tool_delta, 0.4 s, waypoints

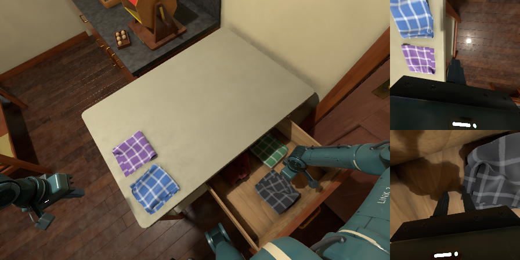R 343 838 170, 17 98 -9, -79 8 -61, 30. L -405 548 67, 14 99 9, -87 17 -46, 0. Base. Camera 1505, -8 90 43, 100 9 0

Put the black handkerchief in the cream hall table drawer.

R467503495 L500500500 B500500500
